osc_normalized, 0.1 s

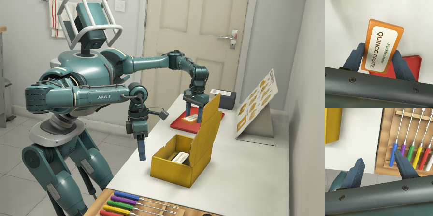R 455 -335 964, 17 -1 -99, 46 -89 8, 60. L 480 186 918, 0 1 -100, -93 36 1, 55. Base. Camera 930 -1521 1609, -31 88 -35, 93 36 9

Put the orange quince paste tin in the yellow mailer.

[0.000, 0.000, 0.000, 0.000, 0.000, 0.000, -0.09, 0.027, -0.173, 0.012, 0.004, 0.000, 0.050, 0.06, 0.000, 0.000, 0.000]
